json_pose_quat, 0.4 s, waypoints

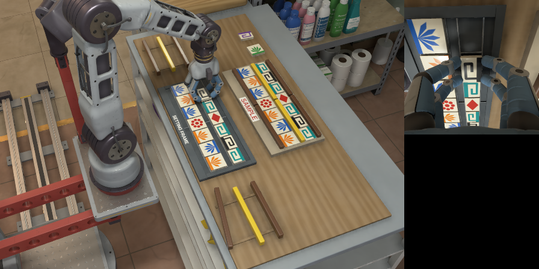R 656 94 43, 0 0 -100, 100 0 0, 31, tips 18 -24 146, 18 24 146, -18 24 146, -18 -24 146. Base. Camera 245 -946 1165, 23 60 -77, 93 -36 0
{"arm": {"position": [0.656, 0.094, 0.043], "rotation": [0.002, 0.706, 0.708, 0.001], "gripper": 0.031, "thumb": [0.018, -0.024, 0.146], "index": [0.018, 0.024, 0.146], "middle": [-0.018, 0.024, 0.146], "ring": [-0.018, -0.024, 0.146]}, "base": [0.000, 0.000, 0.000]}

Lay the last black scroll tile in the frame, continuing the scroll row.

{"arm": {"position": [0.656, 0.094, 0.033], "rotation": [0.001, 0.708, 0.706, 0.003], "gripper": 0.017, "thumb": [0.018, -0.020, 0.145], "index": [0.018, 0.017, 0.144], "middle": [-0.018, 0.017, 0.144], "ring": [-0.018, -0.017, 0.144]}}
